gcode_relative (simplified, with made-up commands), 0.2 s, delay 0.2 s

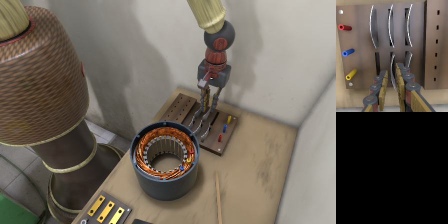R 613 -225 78, 0 0 -100, -68 73 0, 15. Camera 335 -710 684, 16 63 -76, 95 -29 -4

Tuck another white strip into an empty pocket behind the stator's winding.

G91 G1 X0.2 Y-0.5 Z-6.6 A0.0 B0.0 C0.0 S15.0
